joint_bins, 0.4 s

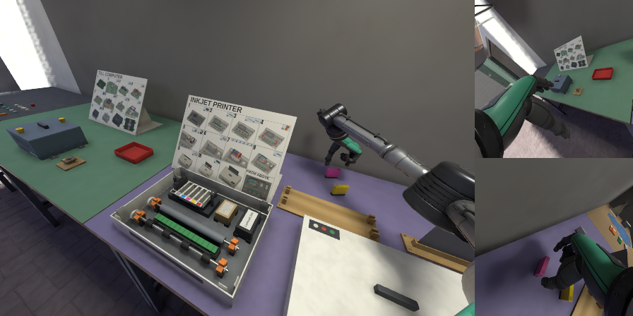R joints 84 58 -63 58 39 -103 99, 547 -604 76, 1 -1 -100, -30 -95 1, 44, tips 15 6 125, 15 87 125, 6 43 74, -10 41 66, -22 39 59. L joints 78 70 -19 104 68 -88 20, 532 395 374, 34 1 -94, -94 -1 -34, 96, tips 15 12 123, 21 -106 124, 4 -106 125, -13 -107 122, -28 -104 102. Torso joints 197. Base. Camera 170 -30 439, 77 -30 -56, -32 -94 6

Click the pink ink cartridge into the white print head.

123 126 128 125 128 133 130 117 128 128 128 128 128 128 128 128 128 128 128 128 128 128 128 128 127 128 128 128 128 128 255 128 128 128 128 128 128 128 128 128 128 128 128 128 128 128 128 128 128 128
